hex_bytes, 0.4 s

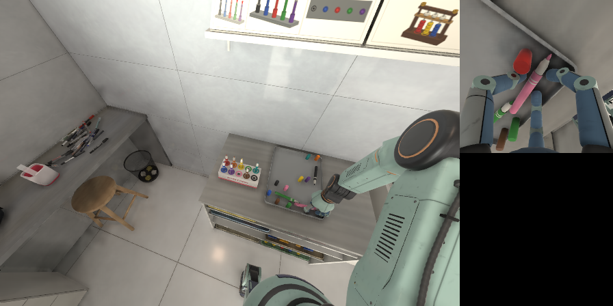R 408 767 241, 0 100 0, -24 0 -97, 35, tips 0 -25 146, 22 12 147, -22 13 146. Base. Camera 787, 0 79 61, 100 0 0

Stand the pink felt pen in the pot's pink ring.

800800800800800800D838008618007B07D47FA8507D77FD800800800
